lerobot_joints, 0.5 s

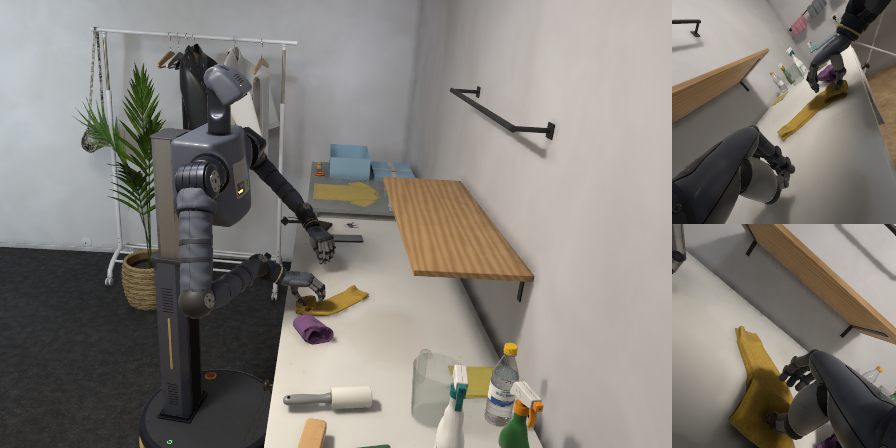R joints 10 33 -74 119 -42 -64 75, 374 -46 143, 42 12 -90, 86 25 44, 44, tips 15 17 125, 21 76 125, 4 76 125, -13 76 122, -28 79 109. L joints -33 64 -11 115 -54 15 93, 350 240 156, 26 -29 -92, -63 68 -39, 0, tips 10 -43 121, 21 -48 125, 4 -52 126, -13 -51 122, -27 -53 109. Torso joints 751. Base. Camera 683 -1699 1042, -14 93 -35, 98 17 6
{"right_j1.pos": 9.9, "right_j2.pos": 32.9, "right_j3.pos": -74.4, "right_j4.pos": 119.1, "right_j5.pos": -41.8, "right_j6.pos": -64.2, "right_j7.pos": 74.7, "right_grip.pos": 46, "right_thumb_x.pos": 15.5, "right_thumb_y.pos": 17.2, "right_thumb_z.pos": 124.7, "right_index_x.pos": 21.4, "right_index_y.pos": 76.1, "right_index_z.pos": 125.0, "right_middle_x.pos": 3.7, "right_middle_y.pos": 76.2, "right_middle_z.pos": 125.1, "right_ring_x.pos": -13.0, "right_ring_y.pos": 76.5, "right_ring_z.pos": 121.6, "right_little_x.pos": -27.7, "right_little_y.pos": 78.6, "right_little_z.pos": 109.2, "left_j1.pos": -32.9, "left_j2.pos": 64.3, "left_j3.pos": -11.1, "left_j4.pos": 114.6, "left_j5.pos": -53.7, "left_j6.pos": 15.1, "left_j7.pos": 92.7, "left_grip.pos": 0, "left_thumb_x.pos": 10.1, "left_thumb_y.pos": -42.7, "left_thumb_z.pos": 120.7, "left_index_x.pos": 21.3, "left_index_y.pos": -48.3, "left_index_z.pos": 125.0, "left_middle_x.pos": 3.8, "left_middle_y.pos": -51.5, "left_middle_z.pos": 125.8, "left_ring_x.pos": -12.8, "left_ring_y.pos": -51.0, "left_ring_z.pos": 121.9, "left_little_x.pos": -27.3, "left_little_y.pos": -53.1, "left_little_z.pos": 109.5, "t1.pos": 750.9, "forward.pos": 0.0, "left.pos": 0.0, "turn_left.pos": 0.0}

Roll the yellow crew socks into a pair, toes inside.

{"right_j1.pos": 8.7, "right_j2.pos": 33.3, "right_j3.pos": -74.1, "right_j4.pos": 121.4, "right_j5.pos": -46.6, "right_j6.pos": -64.3, "right_j7.pos": 75.5, "right_grip.pos": 49, "right_thumb_x.pos": 14.7, "right_thumb_y.pos": 15.4, "right_thumb_z.pos": 124.0, "right_index_x.pos": 21.4, "right_index_y.pos": 76.6, "right_index_z.pos": 125.0, "right_middle_x.pos": 3.8, "right_middle_y.pos": 76.7, "right_middle_z.pos": 125.0, "right_ring_x.pos": -12.5, "right_ring_y.pos": 77.0, "right_ring_z.pos": 121.6, "right_little_x.pos": -27.7, "right_little_y.pos": 79.5, "right_little_z.pos": 109.2, "left_j1.pos": -32.7, "left_j2.pos": 64.2, "left_j3.pos": -11.3, "left_j4.pos": 114.5, "left_j5.pos": -53.7, "left_j6.pos": 15.3, "left_j7.pos": 92.7, "left_grip.pos": 0, "left_thumb_x.pos": 9.1, "left_thumb_y.pos": -42.8, "left_thumb_z.pos": 120.5, "left_index_x.pos": 21.0, "left_index_y.pos": -47.2, "left_index_z.pos": 124.3, "left_middle_x.pos": 3.3, "left_middle_y.pos": -50.1, "left_middle_z.pos": 124.8, "left_ring_x.pos": -12.8, "left_ring_y.pos": -51.1, "left_ring_z.pos": 121.9, "left_little_x.pos": -27.4, "left_little_y.pos": -53.1, "left_little_z.pos": 109.5, "t1.pos": 750.9, "forward.pos": 0.1, "left.pos": 0.0, "turn_left.pos": 0.0}
